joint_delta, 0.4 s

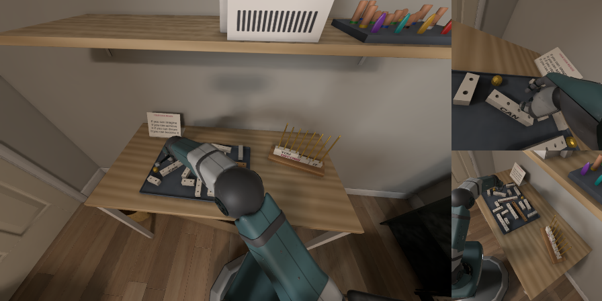R joints -76 50 68 24 6, 224 715 817, -5 3 -100, 32 95 1, 8, tips 17 48 121, 21 94 125, 4 49 115. Torso joints 487. Base. Head 35 49. Camera 4 219 1437, 54 38 -75, 58 -81 0

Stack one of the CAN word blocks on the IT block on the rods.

R495423663315447497t500501500i500501500m500494495 B500500500
